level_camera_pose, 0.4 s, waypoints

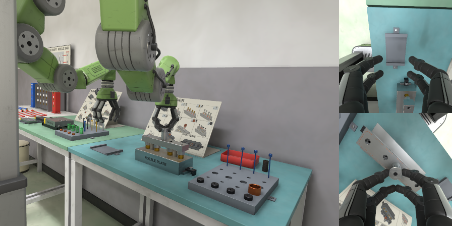R -11 174 915, 0 100 0, -99 0 -10, 21, tips 18 -18 146, 18 19 146, -18 5 141, -18 -6 141. L -292 171 1044, 0 100 0, 63 0 78, 54, tips 18 35 147, 18 -35 147, -18 -35 147, -18 35 146. Base. Camera 299, 1 12 99, 100 -6 0
R497544479500600500401500490021t500500500i500500500m500500500r500500500 L427543511500600500563500578054t500500500i500500500m500500500r500500500 B500500500

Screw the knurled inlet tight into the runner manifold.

R501544477500600500434500575006t500522491i500468485m500485492r500516491 L427543511500600500563500578055
